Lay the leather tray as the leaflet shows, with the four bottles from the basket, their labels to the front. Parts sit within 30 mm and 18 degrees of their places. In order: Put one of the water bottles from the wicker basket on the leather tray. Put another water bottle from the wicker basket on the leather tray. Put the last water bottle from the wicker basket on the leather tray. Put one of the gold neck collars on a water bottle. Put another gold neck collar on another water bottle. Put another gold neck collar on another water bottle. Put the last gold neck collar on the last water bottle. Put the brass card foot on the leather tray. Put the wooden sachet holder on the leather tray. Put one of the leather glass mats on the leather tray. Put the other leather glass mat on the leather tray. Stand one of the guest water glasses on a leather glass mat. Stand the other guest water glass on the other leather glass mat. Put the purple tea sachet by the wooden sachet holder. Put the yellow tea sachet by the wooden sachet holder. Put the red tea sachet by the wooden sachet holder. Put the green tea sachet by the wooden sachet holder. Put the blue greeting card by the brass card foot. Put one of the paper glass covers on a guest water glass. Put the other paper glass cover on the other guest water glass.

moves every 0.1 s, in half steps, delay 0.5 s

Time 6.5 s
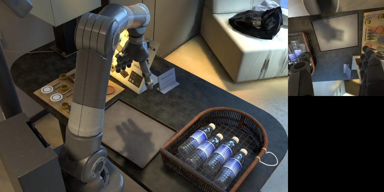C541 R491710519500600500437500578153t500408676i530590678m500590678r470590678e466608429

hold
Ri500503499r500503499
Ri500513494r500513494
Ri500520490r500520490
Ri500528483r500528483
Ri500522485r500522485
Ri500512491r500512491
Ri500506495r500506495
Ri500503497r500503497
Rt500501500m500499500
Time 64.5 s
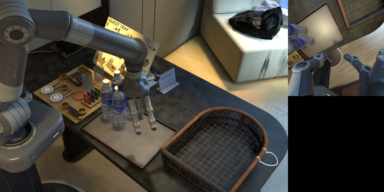C541 R488721481501600496536496407050t500462676i530625657m500535678r470625657e408607445

B474498569
B476498564
B478498557
R502500499 B481498549
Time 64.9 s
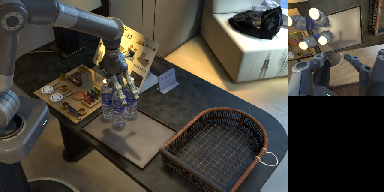C541 R462721519502600496561496421050t500462676i530625657m500535678r470625657e393607464

B484499541
B487499533
R503500498 B490499526
B493499517
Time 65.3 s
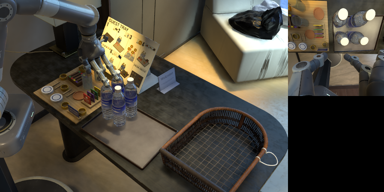C541 R437721542503600497576496435050t500462676i530625657m500535678r470625657e381607474

B497499507
hold
hold
hold
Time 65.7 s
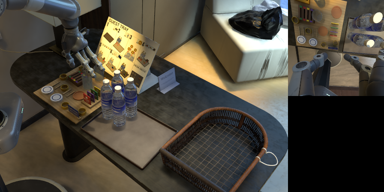C541 R421721552504600497583496444050t500462676i530625657m500535678r470625657e375607477

hold
R502482493500506500500m500501500 B500500500
R508472484500514500500
R514504466501530502500
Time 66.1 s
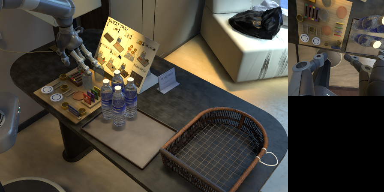C541 R417721554504600498584496446050t500462676i530625657m500535678r470625657e373607478

R521552456502544503500
R520590464502536503500
R511608479500520500500
R503616490500510500500
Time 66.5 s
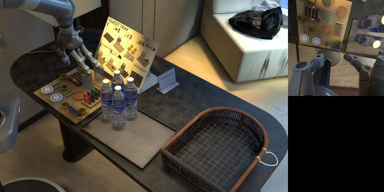C541 R418719553503600497582496444051t500462676i530625657m500536678r470625657e370606477

R499618496502504499500
R500616497
R499610498e566544540
R498596501e556544537
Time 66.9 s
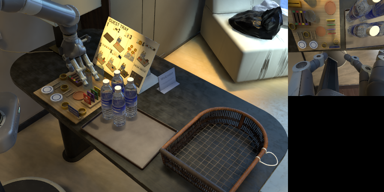C541 R421732545501600498565498424051t500462676i530625657m500536678r470625657e378609478

R498582501
R498560501
R498540501
R500520500
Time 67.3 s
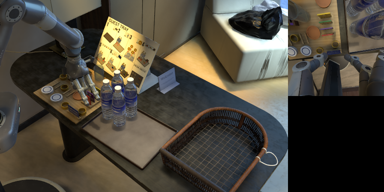C541 R422755544501600498563498422051t500462676i530625657m500536678r470625657e389615484

hold
hold
hold
hold
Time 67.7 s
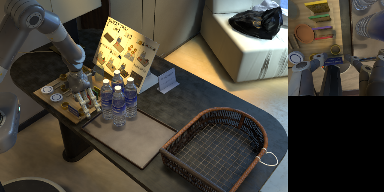C541 R421773544501600498563498422051t500462676i530625657m500536678r470625657e400624492

R500522497
R502544496
R500548497
R500536500
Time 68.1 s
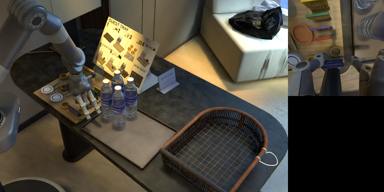C541 R421776544501600498563498422051t500462676i530625657m500536678r470625657e401625493

R499518498
hold
R500500500
hold
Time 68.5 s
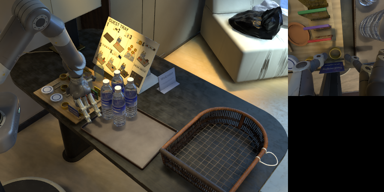C541 R422782544501600498563498422051t500462676i530625657m500536678r470625657e403628496

Rt500504500m500495500
Rt500505500
Rt500505500m500495500
Rt500505500m500495500
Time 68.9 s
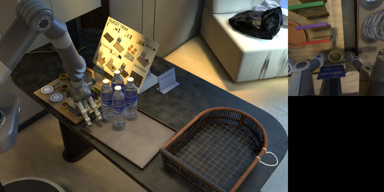C541 R422785544501600499563498422051t500462676i530625657m500536678r470625657e404630499

Rt500505500m500495500
Rt500505500m500495500
Rt500502499i500499501m500496499r500498502
Rt500502499i500496503m500495498r500494505
R502498499i500495505r500493506
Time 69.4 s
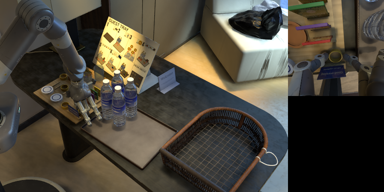C541 R421785544501600499563498422043t500466676i530625657m500532678r470625657e404630499

R500478500i500495504m500496499r500492506
R500454500t500503499i500493505m500497499r500493505
R499426498i500494505r500493505e474460457
R500406500i500494505e463452445
R502392499e450450445
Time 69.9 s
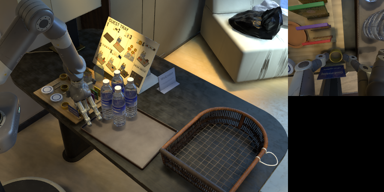C541 R422785544501600499563498422038t500468676i530623658m500529678r470623658e404630499

R500384500498502501500i500499500
R504384499i500503498r500499501
R510384497i500502498
R517386492i500499500
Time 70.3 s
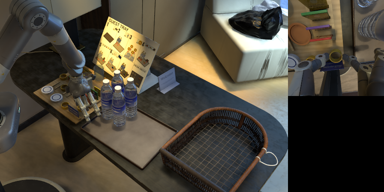C541 R421773544502600499563498422038t500468676i530615665m500529678r470613666e398622490

R529390485i500501499
R555412476
R580436469
R602460475
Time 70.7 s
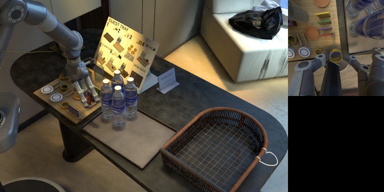C541 R422751544502600498562497422038t500468676i530613666m500529678r470611667e387613482

R613476486e569526495
R616484499
R616486509
R612488517
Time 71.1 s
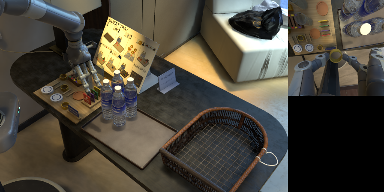C541 R431726539502600498562497422038t500468676i530612667m500529678r470611668e376608474

R606490519
R593496516
R577500514
R555504509
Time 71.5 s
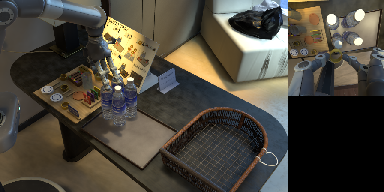C541 R452721537501600498562498422038t500468676i530613666m500529678r470611668e387612474

R533510507
R517508502
hold
hold
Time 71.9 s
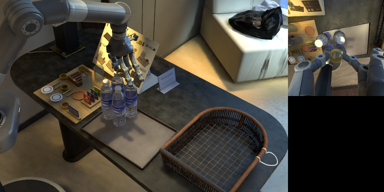C541 R475719540500600498562498422038t500468676i530613666m500529678r470611668e404623479

hold
hold
R499516506
R499530508502500499500e513512497
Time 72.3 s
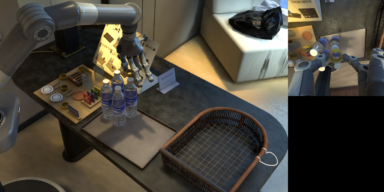C541 R484721542501600498562498422038t500468676i530613666m500529678r470611668e410628482

R500532507e514512495
R501526502e509508498
R500522500e506504501
R499524498
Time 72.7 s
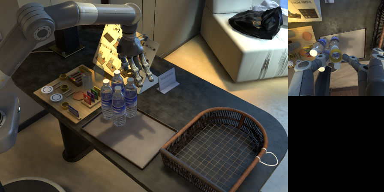C541 R484721542501600498562498422038t500468676i530613666m500529678r470611668e409628482

R499526498501500502500
R500526500
R500526500
R500522500
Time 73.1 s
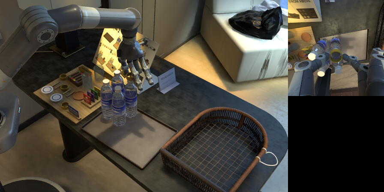C541 R484727543502600499562498422038t500468676i530613666m500529678r470611668e412631482

R500512500
hold
hold
R500500500t500502500i500502498
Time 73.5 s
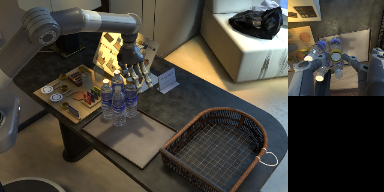C541 R484733543501600499562499422038t500468676i530613666m500529678r470611668e414632482

R500502500t500501500i500501499m500499500
Rt500499500i500501500m500501500
R500498500t500498500m500502500
Rt500496500m500503500
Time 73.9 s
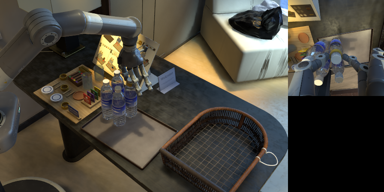C541 R484736543501600499562499422038t500468676i530613666m500529678r470611668e414633482

R500492500t500495500i500501500m500504500
R499472498i500506495m500505500r500507495
R493450500t500497500i500508493r500510492
R462436504498510501500i500505495r500511492
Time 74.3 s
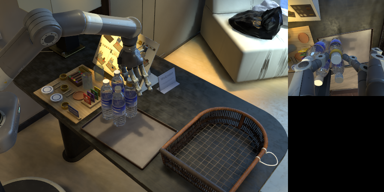C541 R484736543501600499562499422039t500468676i530612668m500530678r470611668e414633482

R429438509496520505500i500506495r500508494
R400460514495528506500r500505496
R384488516496534508500
R377508517496536508500i500505496e450466498
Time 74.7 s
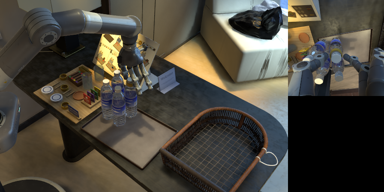C541 R484731543501600499562499422048t500463676i530615666m500535678r470614666e412631482

R378518516496536511500i500505496r500502498
R378522516496536511500i500505496r500502498
R377524517497536510500i500505495
R378526516500534510500i500504496
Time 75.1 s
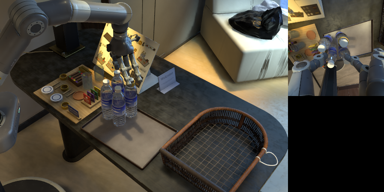C541 R470721545499600497551498414051t500462676i530616664m500536678r470624658e403623482

R381532513500534510500i500504496
R389546513500534510500r500503497
R394562513500530510500
R411582513502526509500
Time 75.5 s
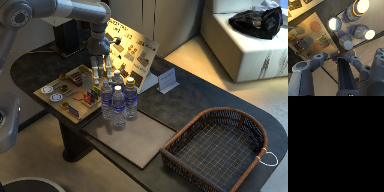C541 R439725549491599496522498403051t500462676i530621660m500536678r470623659e388614482

R429598509502520506500e531518524
R452610507501514504500i500505496
R470614503502508503500
R486604501501504502500i500503497
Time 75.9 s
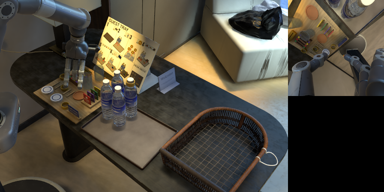C541 R416732552484599499499499400051t500462676i530621660m500536678r470623659e382611483

R497588500
R500566500
R500546500
R502522499
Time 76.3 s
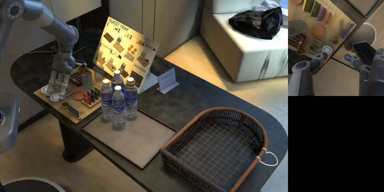C541 R399756555479598502482498402051t500462676i530623658m500536678r470622659e391618491

R502506499
hold
hold
R500522500e513514507
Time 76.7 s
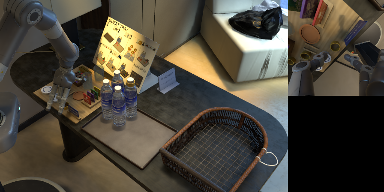C541 R398773555479598502481498402051t500462676i530625657m500536678r470622659e397624498

R498544501e523528520
R500546500e514526527
R500536500e504518528
R499520498
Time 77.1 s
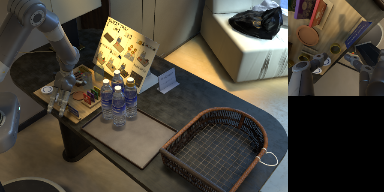C541 R398775555479598503481499402051t500462676i530625657m500536678r470622659e398626499

hold
Rt500499500
hold
Rt500504500m500496500r500502498
